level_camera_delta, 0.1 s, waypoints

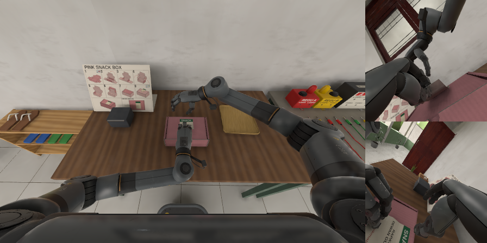R -9 475 453, -33 94 4, -93 -34 12, 60, tips 17 8 123, 27 84 125, 6 85 125, -16 85 121. L 21 527 369, 1 58 82, 0 82 -58, 0, tips 17 -41 122, 24 -53 124, 6 -53 124, -13 -48 120. Base. Head 0 52. Camera 1426, 0 78 62, 100 0 0

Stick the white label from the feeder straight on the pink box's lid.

R499514498500500500499t500500500i500500500m500499501r500499500 L500500500499498500501t501491497i499508497m500504498r500500500 B500500500
